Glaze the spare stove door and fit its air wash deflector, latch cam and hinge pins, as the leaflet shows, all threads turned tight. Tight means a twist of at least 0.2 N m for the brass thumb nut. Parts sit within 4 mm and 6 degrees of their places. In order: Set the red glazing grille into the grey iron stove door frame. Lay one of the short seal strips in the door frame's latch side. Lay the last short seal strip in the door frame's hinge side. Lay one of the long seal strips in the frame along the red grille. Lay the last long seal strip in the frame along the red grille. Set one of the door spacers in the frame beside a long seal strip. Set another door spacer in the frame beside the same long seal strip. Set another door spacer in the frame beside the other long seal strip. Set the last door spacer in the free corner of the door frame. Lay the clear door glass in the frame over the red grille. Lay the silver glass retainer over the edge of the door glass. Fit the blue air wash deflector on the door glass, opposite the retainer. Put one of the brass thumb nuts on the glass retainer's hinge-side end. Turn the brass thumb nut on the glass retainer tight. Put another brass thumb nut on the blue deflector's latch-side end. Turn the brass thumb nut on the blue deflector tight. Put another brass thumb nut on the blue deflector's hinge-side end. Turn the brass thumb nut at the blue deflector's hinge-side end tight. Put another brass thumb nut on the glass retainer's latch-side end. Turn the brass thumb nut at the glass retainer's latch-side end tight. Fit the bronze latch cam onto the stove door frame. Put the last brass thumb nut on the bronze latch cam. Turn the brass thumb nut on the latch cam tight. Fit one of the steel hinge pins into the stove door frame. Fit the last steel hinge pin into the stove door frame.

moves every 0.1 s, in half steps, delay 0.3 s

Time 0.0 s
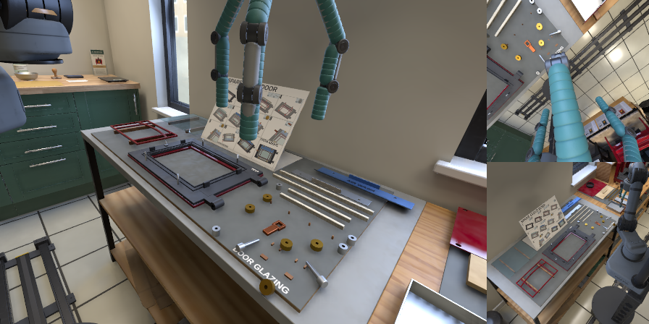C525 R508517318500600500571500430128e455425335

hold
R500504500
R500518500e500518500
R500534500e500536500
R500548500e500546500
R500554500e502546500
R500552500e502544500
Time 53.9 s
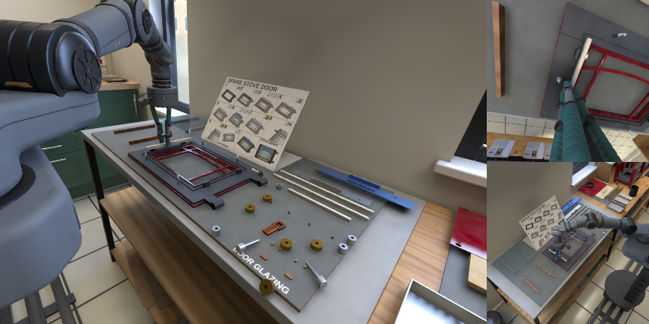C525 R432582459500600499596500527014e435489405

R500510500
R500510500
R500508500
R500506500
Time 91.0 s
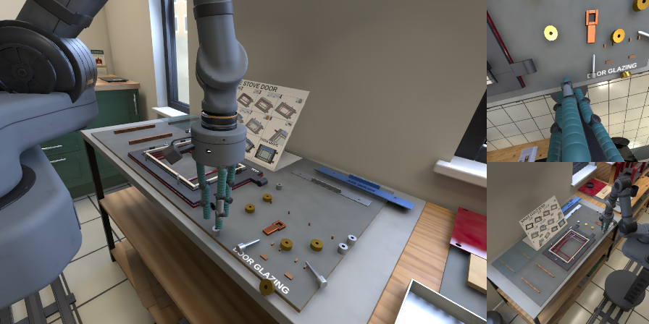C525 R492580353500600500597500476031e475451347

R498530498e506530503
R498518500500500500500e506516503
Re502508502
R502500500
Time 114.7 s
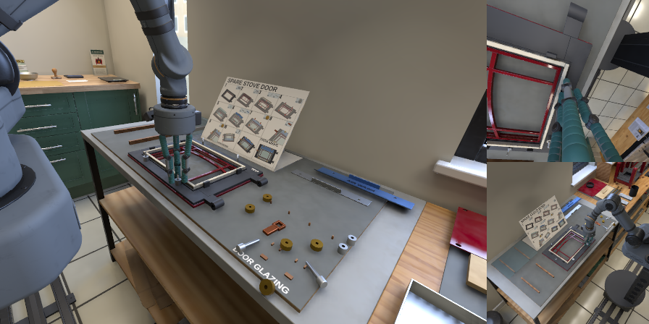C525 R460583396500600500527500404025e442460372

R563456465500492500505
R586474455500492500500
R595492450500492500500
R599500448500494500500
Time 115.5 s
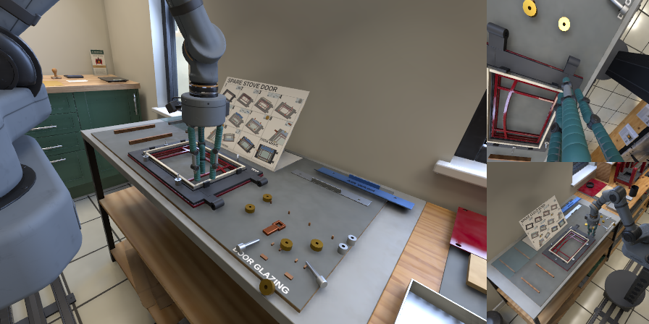C525 R485573383500600501536501407030e458454360

R599502448498490498500
R597500450500490498500
R597500448500490500500e567522471
R599500448500490500500e565522469
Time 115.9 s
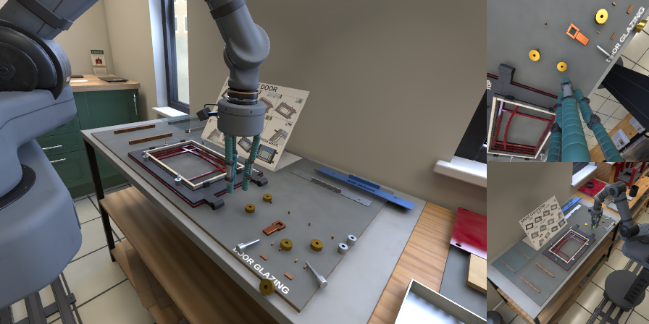C525 R506573372500600500542500409030e474456355

R599500448500490498500e567524469
R599500448500490498500e565522467
R597500448500490498500e569524467
R597500448502490498500e571532465
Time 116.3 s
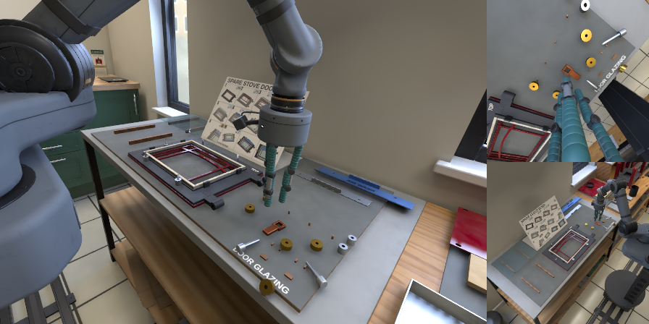C525 R528573362499600500549500413030e489461348

R595504450502490498500
R580514458500492498500
R561524468500494498500
R534526482
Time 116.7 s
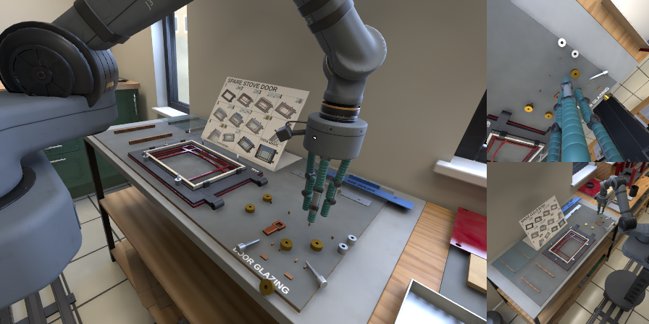C525 R549573350499600500556500417030e504467341

R514524495
R502518502
R498510502
R498504500
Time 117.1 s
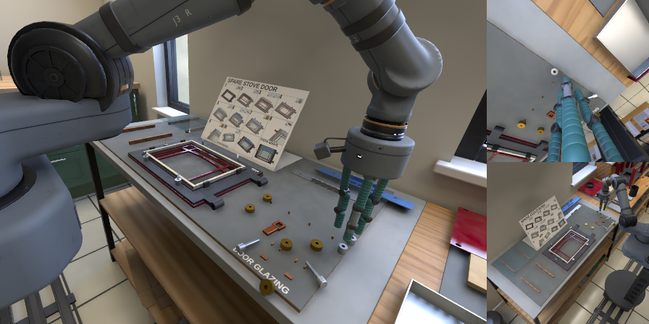C525 R560578345499600500559501419030e512473338

R500502500
hold
hold
hold
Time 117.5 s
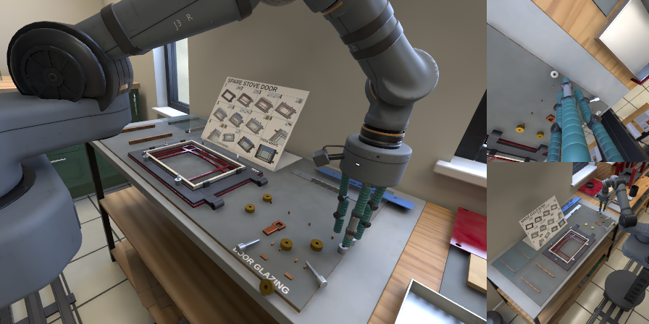C525 R560580345500600500559500419030e512474338

hold
R500514500
R498530502
R498538502
R500534502
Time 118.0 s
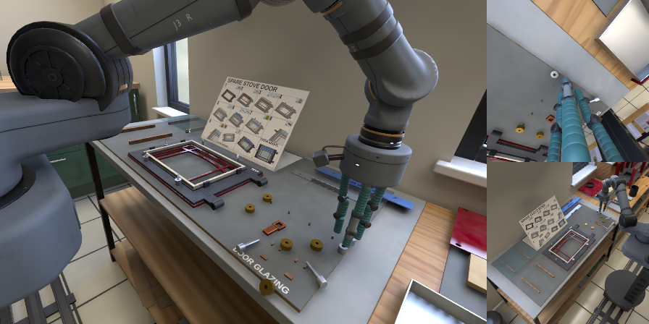C525 R560581345500600500559500419030e512475338

R502518500500500500500
hold
hold
R498500500500500500470
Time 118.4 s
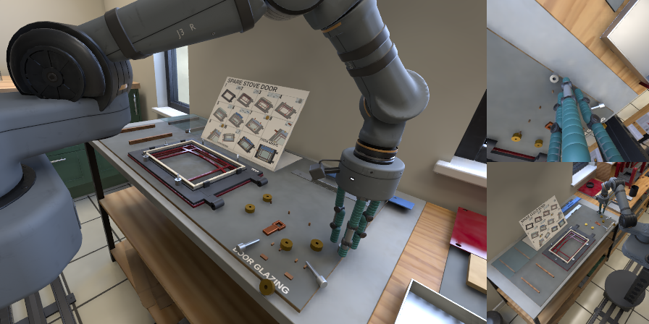C525 R560588345500600500559500419030e514479339

hold
R500500500
hold
hold
hold
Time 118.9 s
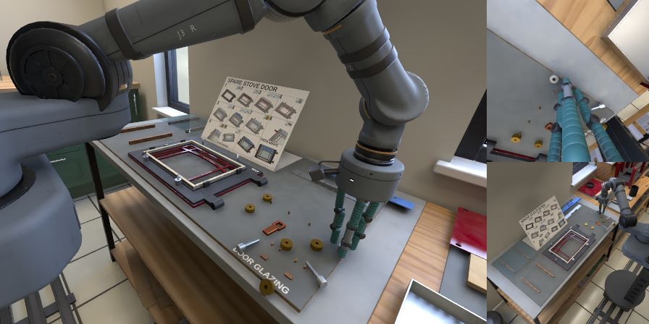C525 R560588345500600500558500419022e514479339

hold
hold
hold
hold
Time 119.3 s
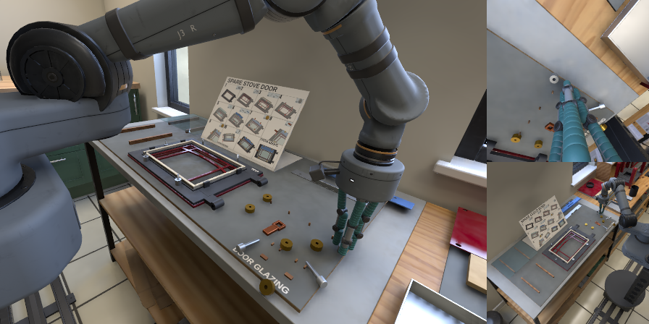C525 R560588345500600500558500419016e514479338

R500482500500504500500
R500462500500508500500
R497440506500516500500
R489430515500522500500
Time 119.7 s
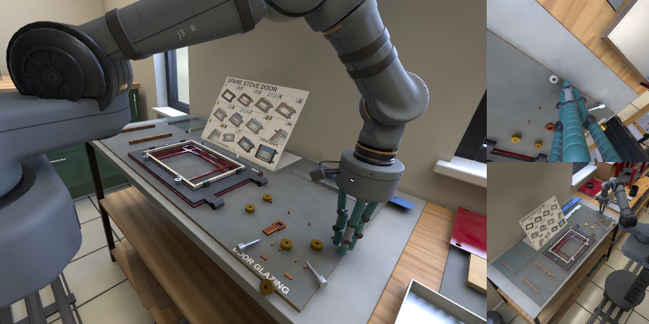C525 R560588345500600500558500419016e514478338

R476436537500526502500
R462452560500528502500
R452474579500526500500
R447492586498524500500
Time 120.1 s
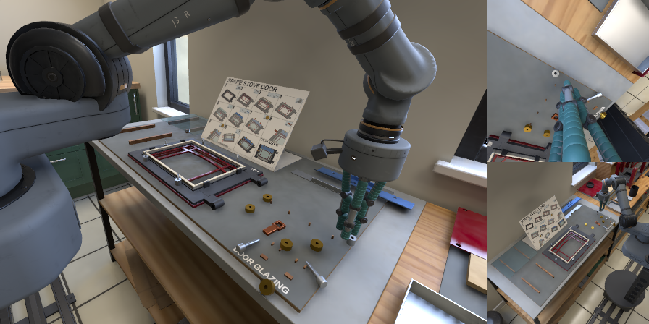C525 R559575347501600500547500412016e508469340

R443500588500522500500
R445500588500520500500
R445500588500526502500
R445500588500534502500
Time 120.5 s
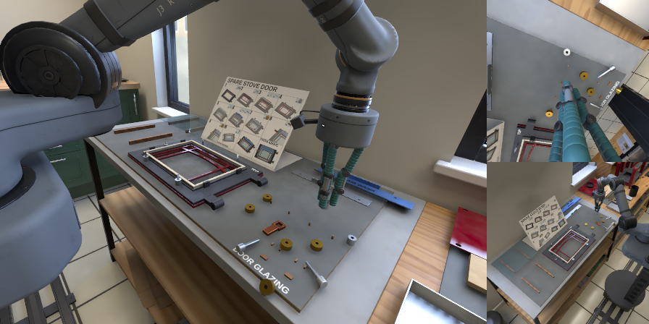C525 R548570364500600500529500404016e498466351

R445500588502540500500
R445500588502544500500e455512547
R443500588502544500500
R445500586500540500500
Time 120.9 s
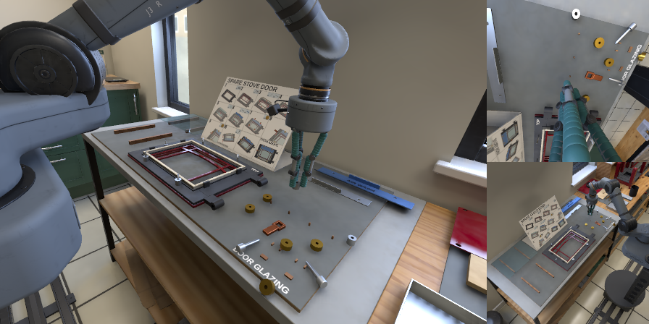C525 R536570383500600500508500400016e490467361

R445500588500538500500
R445500588500538500500
R443500588502540500500
R445500586502540500500
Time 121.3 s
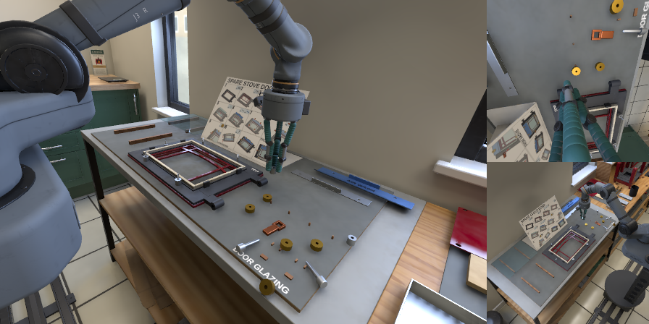C525 R523570401500600500477500403016e481470372

R447500586502538500500
R449500586502536500500
R455502571502532500500
R465504554500528500500
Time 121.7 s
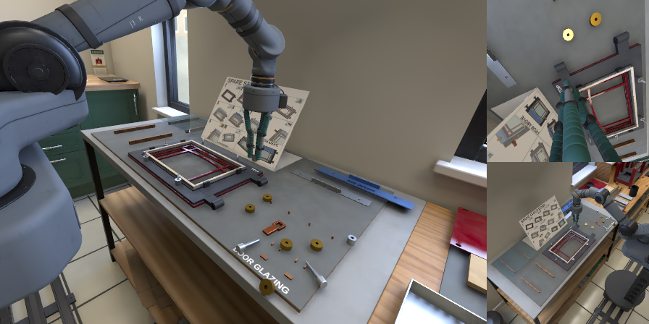C525 R511570420500600500449500414016e473475382

R479508534502518500500
R488510521
R493510511
R498506504500500500500
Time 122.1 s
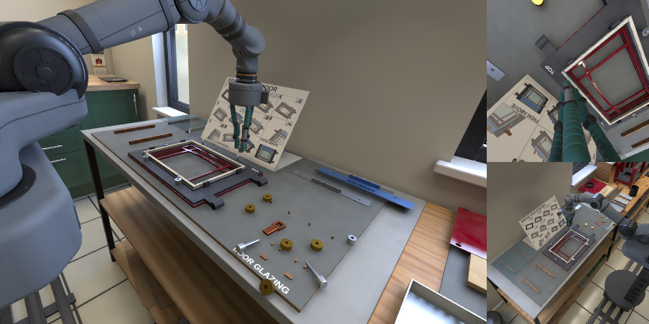C525 R502570434500600500431500427016e469480389

R500504500
hold
hold
hold
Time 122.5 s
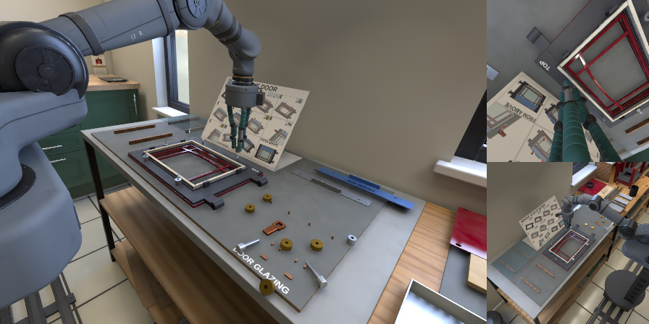C525 R501572436500600500430501428016e469481390

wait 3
R500500502
R499504506
R499506508
R499506508
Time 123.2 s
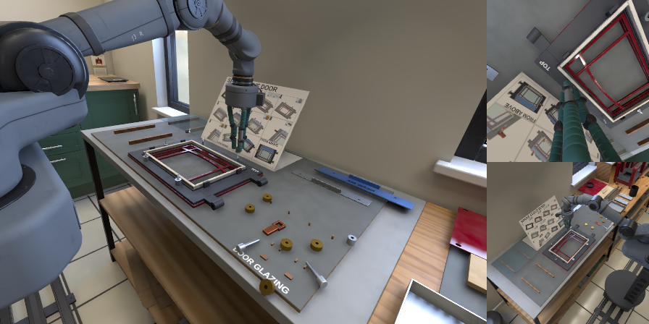C525 R501572436500600500430500428016e469481389

R501506510
R501506510
R501506508
R500508504
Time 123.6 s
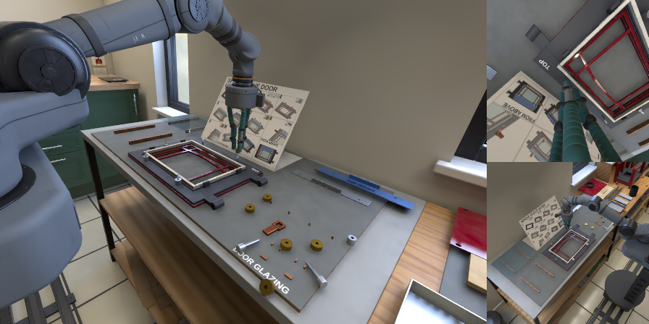C525 R501573438500600500430500428016e470483391

R498510502
R500510500
R500510500
R500510500
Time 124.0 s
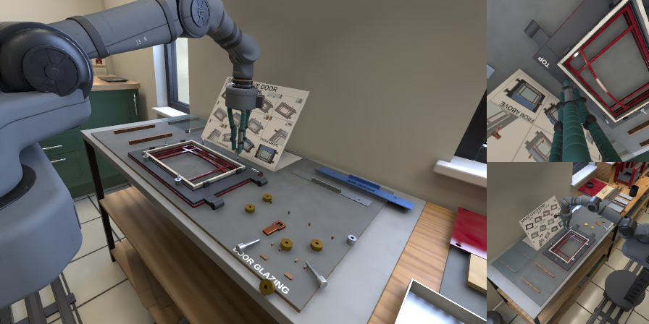C525 R501575439500600500430500428016e470485392

R500510500
R500510500
R500510500
R500510500
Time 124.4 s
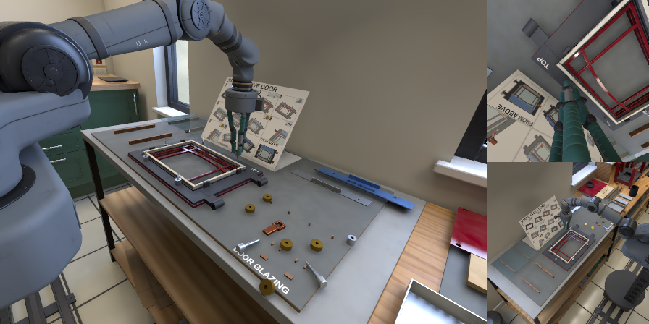C525 R501577439500600500430500428016e470486392

R500510500
R500510500
R500510500
R500512500
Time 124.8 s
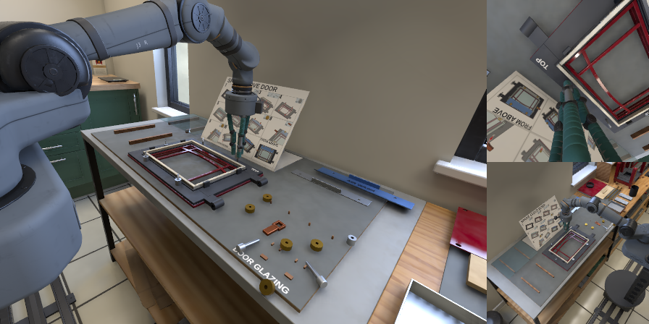C525 R501580439500600500430500428016e470487392

R500512500
R500510500
R500506500
hold
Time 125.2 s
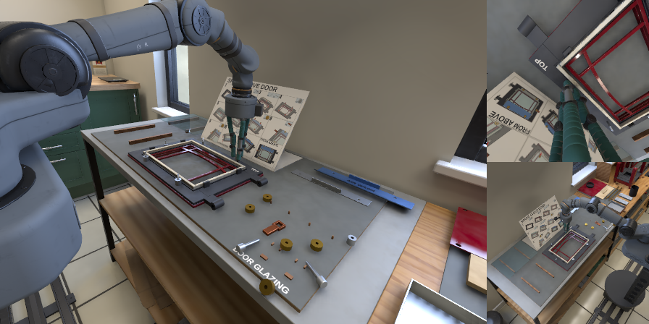C525 R501582439500600500430500428016e470488393

hold
R500500500
hold
R500500500500500500510
R500500500500500500509
hold
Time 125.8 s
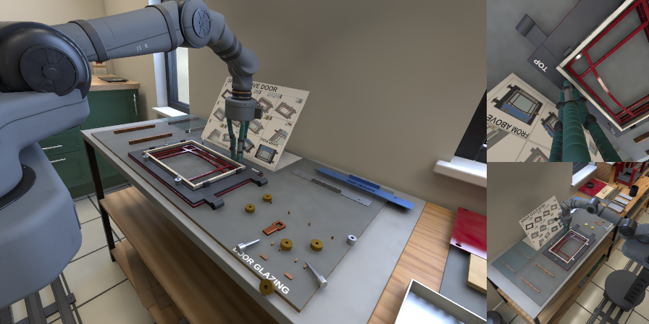C525 R501583439500600500430500428016e470489393

hold
hold
hold
R502482498
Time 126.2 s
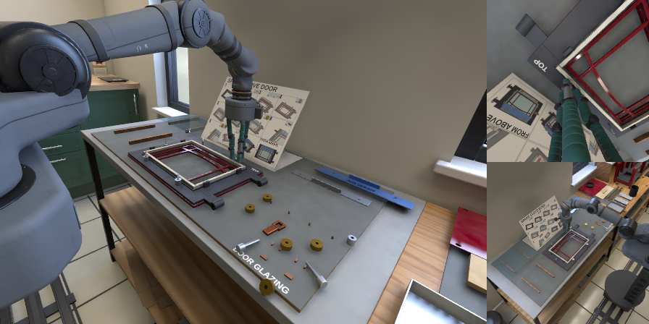C525 R501583439500600500430500428025e470489393

R507464491e497482490
R523454469
R540458444500500500505
R557472426
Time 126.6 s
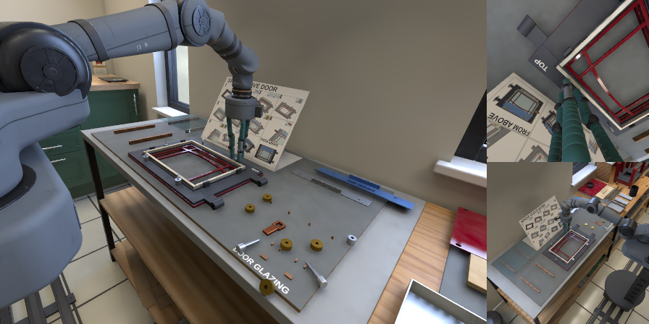C525 R502579438500600500430501428025e470487392

R564490415498500502500
R565500413
R565500413
R565500413
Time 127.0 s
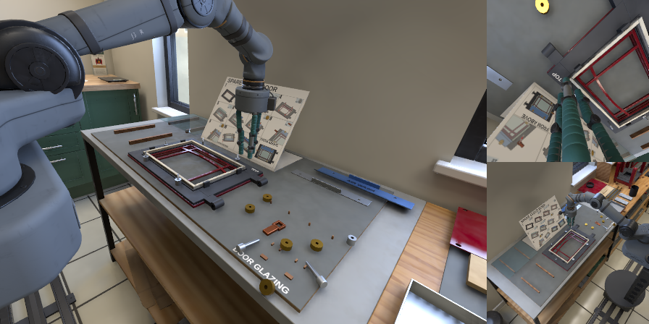C525 R512573424500600501430501428030e475479383

R565500411
R565500411
R565500413
R565500411
